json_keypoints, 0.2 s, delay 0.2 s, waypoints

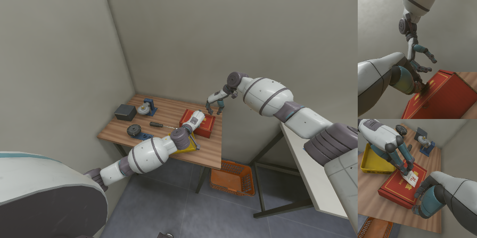R 789 27 129, 0 -21 -98, 5 98 -21, 25, tips 21 36 153, 30 81 155, 6 81 154. L 695 113 126, 76 6 -65, -64 26 -72, 0, tips 22 -48 153, 30 -63 155, 6 -63 154. Base. Head 22 46. Camera 138 30 682, 65 26 -72, 37 -93 0
{"right": {"points": [789.2, 52.3, 246.4, 788.0, 5.2, 133.8, 790.1, 48.7, 124.4], "thumb": [21.2, 35.6, 152.8], "index": [30.1, 80.6, 154.9], "middle": [5.9, 80.7, 154.1]}, "left": {"points": [604.0, 105.5, 204.4, 688.5, 115.2, 119.1, 701.3, 110.0, 133.6], "thumb": [21.6, -47.8, 153.1], "index": [30.1, -62.6, 154.9], "middle": [6.1, -62.9, 154.0]}, "base": [0.0, 0.0, 0.000], "head": [0.383, 0.799]}

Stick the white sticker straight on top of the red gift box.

{"right": {"points": [789.1, 52.7, 245.9, 787.7, 5.6, 133.3, 789.8, 49.4, 123.9], "thumb": [21.1, 35.3, 152.8], "index": [30.0, 80.6, 154.7], "middle": [5.9, 80.6, 154.0]}, "left": {"points": [595.3, 106.2, 188.6, 679.6, 115.9, 103.1, 692.4, 110.8, 117.6], "thumb": [23.5, -53.3, 151.2], "index": [29.8, -58.1, 153.1], "middle": [6.4, -61.3, 153.0]}, "base": [0.0, 0.2, 0.000]}
